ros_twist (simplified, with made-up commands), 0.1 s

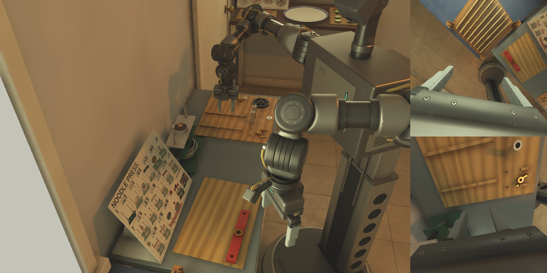R 303 -518 162, 0 0 -100, -87 49 0, 49. L 517 391 471, 0 0 -100, 0 -100 0, 110. Base. Camera 831 888 1168, -22 -76 -61, -95 31 -4

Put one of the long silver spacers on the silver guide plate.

right_twist: {linear: {x: -0.215, y: -0.062, z: -0.064}, angular: {x: 0.01, y: -0.02, z: 0.00}}
right_gripper: {position: 0.046}
left_twist: {linear: {x: 0.000, y: 0.000, z: 0.000}, angular: {x: 0.00, y: 0.00, z: 0.00}}
left_gripper: {position: 0.110}
cmd_vel: {linear: {x: 0.000, y: 0.000}, angular: {z: 0.00}}
